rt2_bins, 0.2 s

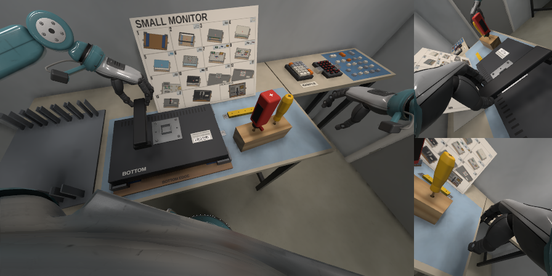R 562 -286 126, 16 8 -98, 89 42 18, 66, tips 15 6 125, 21 87 125, 4 88 126. L 437 325 140, -7 -4 -100, -50 87 0, 30, tips 16 -23 124, 22 -68 126, 5 -69 125. Base. Head 16 58. Camera 159 19 477, 51 14 -85, 27 -96 0

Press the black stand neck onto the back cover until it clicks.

0 128 128 128 128 128 128 78 128 128 128 128 128 128 128 128 128 128 128 128 128 128 128 214 128 128 128 128 128 128 128 128 128 114 90 128 128 128
